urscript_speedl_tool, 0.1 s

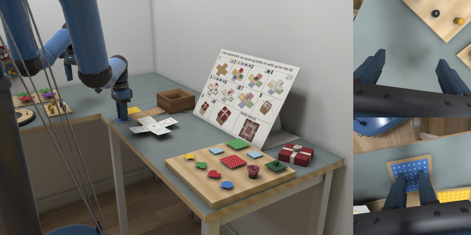R -243 518 1318, 0 100 0, -50 0 87, 25. L -471 405 1520, 0 100 0, -86 0 51, 94. Base. Camera 533, -1 37 93, 100 3 0

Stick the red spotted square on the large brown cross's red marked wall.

speedl(in_tool([0.000, 0.000, -0.030, 0.00, 0.00, 0.00]), a=5) # right
rq_move(188) # right
speedl(in_tool([0.000, 0.000, 0.000, 0.00, 0.00, 0.00]), a=5) # left
rq_move(0) # left
set_base([0.000, 0.000, 0.00])
